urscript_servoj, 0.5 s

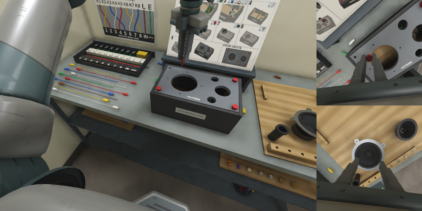R joints 120 58 -117 95 -75 87 77, 598 -434 961, 0 0 -100, -70 -72 0, 62. L joints 114 23 -105 85 112 -86 28, 655 109 1002, 0 -1 -100, -49 -87 1, 18. Torso joints 602. Base. Camera 128 25 1323, 60 22 -77, 34 -94 0
servoj([2.0928, 1.0184, -2.0470, 1.6624, -1.3118, 1.5255, 1.3433]) # right
rq_move(132) # right
servoj([1.9811, 0.4084, -1.8403, 1.4801, 1.9547, -1.5059, 0.4915]) # left
rq_move(219) # left
set_torso([0.602])
set_base([0.000, 0.000, 0.0000])

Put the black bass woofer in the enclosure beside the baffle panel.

servoj([2.0432, 1.0210, -2.0525, 1.6820, -1.3421, 1.4738, 1.3614]) # right
rq_move(255) # left
set_base([0.000, 0.000, 0.0007])
